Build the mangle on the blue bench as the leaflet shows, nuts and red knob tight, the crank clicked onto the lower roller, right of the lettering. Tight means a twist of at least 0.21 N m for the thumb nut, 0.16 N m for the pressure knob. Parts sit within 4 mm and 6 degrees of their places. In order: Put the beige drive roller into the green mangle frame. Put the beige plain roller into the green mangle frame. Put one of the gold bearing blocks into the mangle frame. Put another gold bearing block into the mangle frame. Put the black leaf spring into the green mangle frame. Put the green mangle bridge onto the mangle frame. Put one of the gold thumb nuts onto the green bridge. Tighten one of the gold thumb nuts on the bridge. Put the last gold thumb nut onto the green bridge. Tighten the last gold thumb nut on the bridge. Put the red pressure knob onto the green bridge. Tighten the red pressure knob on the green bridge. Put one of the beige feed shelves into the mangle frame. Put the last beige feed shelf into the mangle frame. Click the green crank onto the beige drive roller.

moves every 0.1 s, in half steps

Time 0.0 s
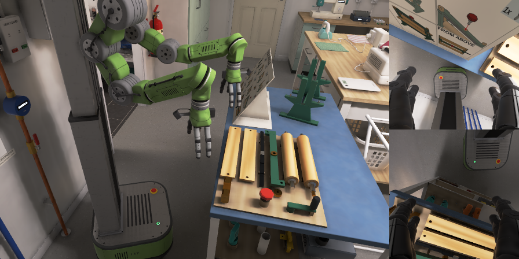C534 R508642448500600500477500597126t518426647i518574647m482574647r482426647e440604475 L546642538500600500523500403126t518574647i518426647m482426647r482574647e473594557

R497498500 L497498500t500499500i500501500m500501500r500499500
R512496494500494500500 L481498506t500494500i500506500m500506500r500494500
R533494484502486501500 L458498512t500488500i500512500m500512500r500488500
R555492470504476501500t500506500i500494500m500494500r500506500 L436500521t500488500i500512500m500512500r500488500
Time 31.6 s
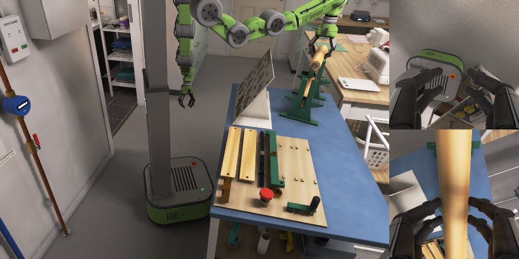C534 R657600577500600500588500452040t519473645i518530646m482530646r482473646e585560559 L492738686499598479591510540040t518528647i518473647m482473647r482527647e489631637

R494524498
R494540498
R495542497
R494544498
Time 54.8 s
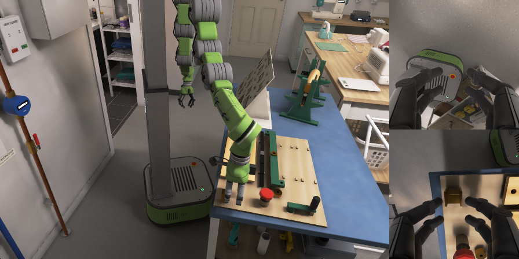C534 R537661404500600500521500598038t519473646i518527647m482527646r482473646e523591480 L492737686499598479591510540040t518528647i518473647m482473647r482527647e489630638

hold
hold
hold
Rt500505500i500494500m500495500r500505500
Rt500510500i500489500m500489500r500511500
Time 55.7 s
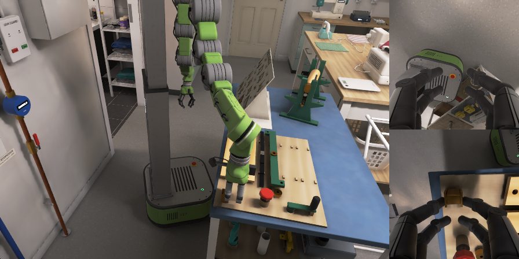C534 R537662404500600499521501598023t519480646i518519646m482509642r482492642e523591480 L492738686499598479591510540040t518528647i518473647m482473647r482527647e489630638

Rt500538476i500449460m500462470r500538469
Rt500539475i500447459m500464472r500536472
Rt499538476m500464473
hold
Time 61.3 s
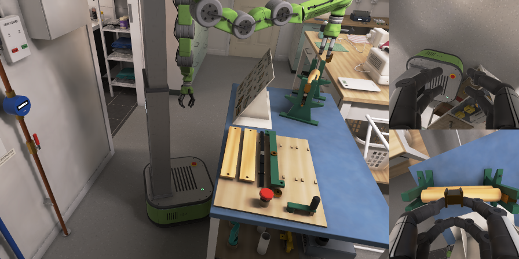C534 R664599579500600501452501412021t518482645i518519646m482504640r482495640e590550560 L492738686499598479591510540040t518528647i518473647m482473647r482527647e489631637

Rt500536479i499449461
Ri499449461
R495498497i499449461
R493498495i499449462m500467475
hold
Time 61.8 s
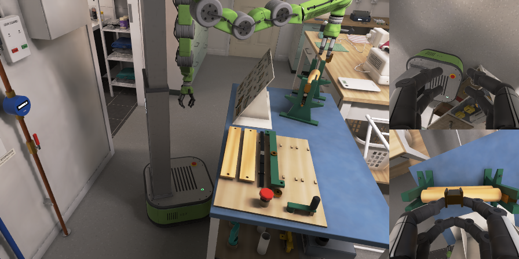C534 R664600579500600501452501412021t518482645i518519646m482504640r482495640e589550560 L492738686499598479591510540040t518528647i518473647m482473647r482527647e489631637

hold
R497496498t500535480i499449462
Ri499449462r500533475
Ri499449462 B501503500
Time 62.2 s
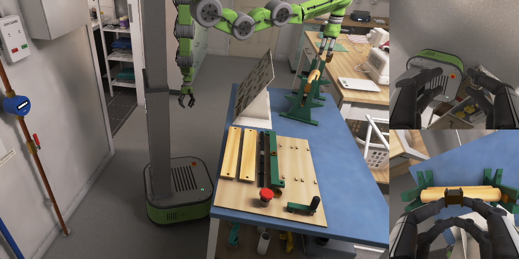C534 R664599579500600501452501412021t518482645i518519646m482505640r482495640e589550560 L492738686499598479591510540040t518528647i518473647m482473647r482527647e489631637

Ri499449462 B505512500
Ri499449462 B512526500
Ri499449462 B518539500
Ri499449462 B521548500
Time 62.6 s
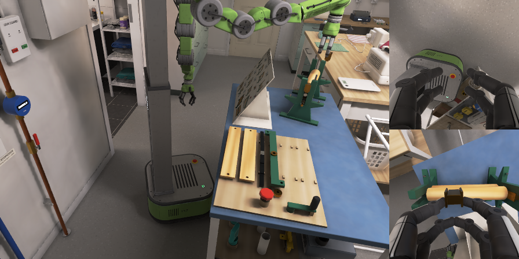C534 R665599587501600502452502413021t518482645i518519646m482504640r482495640e591550570 L494737695499598480591509540040t518528647i518473647m482473647r482527647e491631648

Ri499449462 B522551500
Ri499449462 B522549500
Ri499449462 B518541500
Ri499449462 B512528500
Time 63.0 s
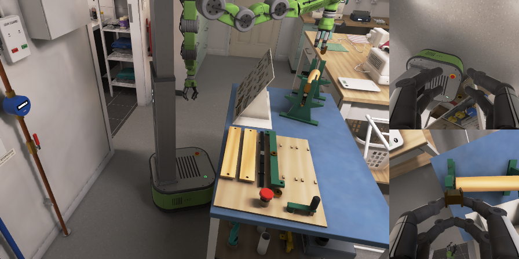C534 R670600613500600500452501412021t518482645i518519646m482504640r482495640e595550591 L498739719499598479591510540040t518528647i518473647m482473647r482527647e495631669

Ri498449462 B506513499
Ri498449462
Ri498449462
Ri498449462
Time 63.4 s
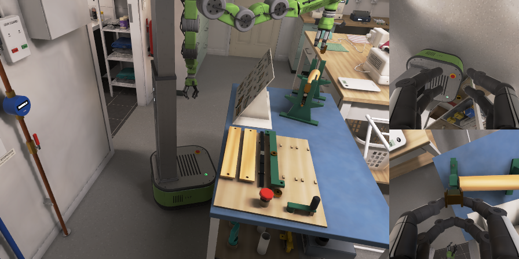C534 R671599613500600501451501413021t518482645i518519646m482504640r482495640e596550594 L499738721499598479591510540040t518528647i518473647m482473647r482527647e496631671

Ri498449462
Ri498449462
Ri498449462
Ri498449462
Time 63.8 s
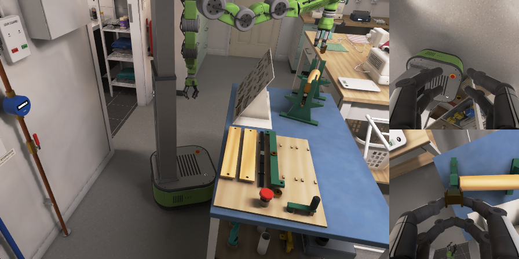C534 R671599614500600501452501413021t518482645i518519646m482504640r482495640e596550595 L499738722499598479591510540040t518528647i518473647m482473647r482527647e496631672

Ri498449462
Ri498449462
Ri498449462
R496504499i498449462
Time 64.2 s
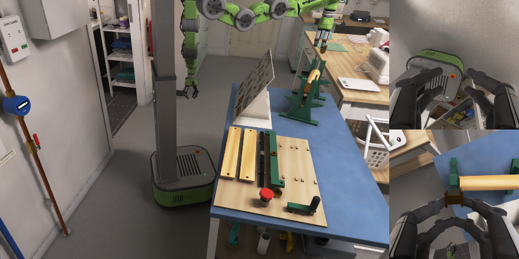C534 R670599613500600501452501413021t518482645i518519646m482504640r482495640e596550595 L499738721499598479591510540040t518528647i518473647m482473647r482527647e496631672

R494516501498500499500i498449462e500522503
R494530501497500498500i498449462e499540504 Le500502497
R494540498495500497500i498449462e498544506
R494544498i498449462e497540505 Le500498500
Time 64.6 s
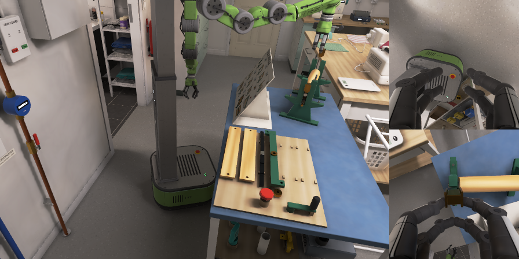C534 R670605614502600499451500413021t518482645i518519646m482504640r482495640e595557595 L499738722499598479591510540040t518528647i518473647m482473647r482527647e496632672

R494548498498502499500i498449462e496536502
R497550498i498449462e499534502 Le500498500
R497554498498500499500i498449462
R495558497i498449462
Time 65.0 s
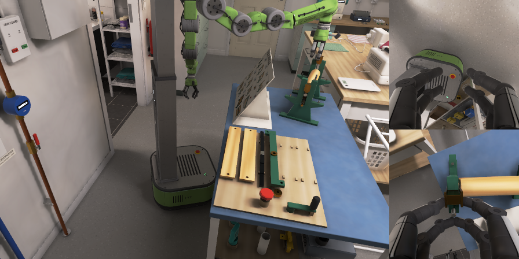C534 R670616614502600498451499413021t518482645i518519646m482504640r482495640e595565596 L499738722499598479591510540040t518528647i518473647m482473647r482527647e496631672

R496550495i498449462
R496536495i498449462
R496520495i498449462
R496510495i498449462
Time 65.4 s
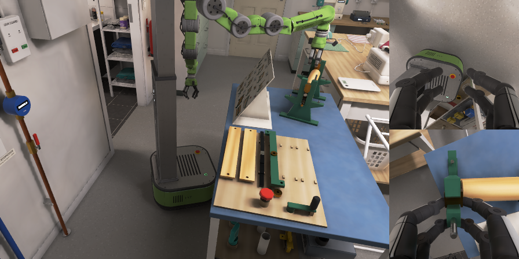C534 R670625614502600498451499413021t518481645i518518646m482504640r482495640e594570596 L499738722499598479591510540040t518528647i518473647m482473647r482527647e496631672

Ri498450463
Ri498450463
Ri498450463
Ri498450463
R496500495t500523490i498465482m500479487r500522487
Rt500504498i500493498m500496498r500504498
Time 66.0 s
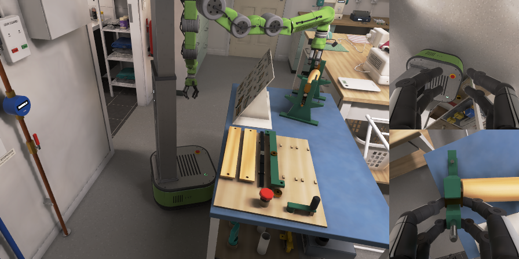C534 R670625614502600498451499413021t518481646i518519646m482505641r482495641e594570595 L499738722499598479591510540040t518528647i518473647m482473647r482527647e496631672

Rt500499500i500501500m500501500r500499500
Rt500499500i500501500
Rt500499500i500502500m500501500r500499500
Rt500499500i500502500m500501500r500499500
Rt500495500i500506500m500511502r500489502
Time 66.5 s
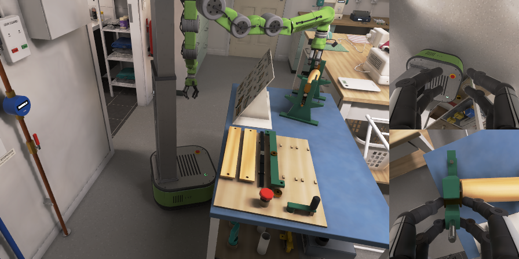C534 R670625614502600498451499413028t518477646i518521646m482507641r482493641e594570595 L499738722499598479591510540040t518528647i518473647m482473647r482527647e496631672

R497498498t500493500m500515504r500485504
Rt500493500i500505500m500516504r500484504
Rt500498500m500511503r500489503
R496490499t500502501m500507502r500493502
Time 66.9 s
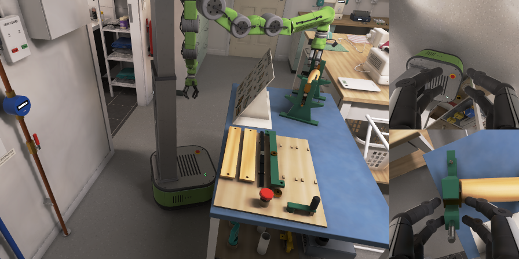C534 R670625614502600498451499413040t518470646i518526646m482523645r482477645e594570595 L499738722499598479591510540040t518528647i518473647m482473647r482527647e496631672

R497470498
R497450498
R496432492500504500500
R492428484502512501500
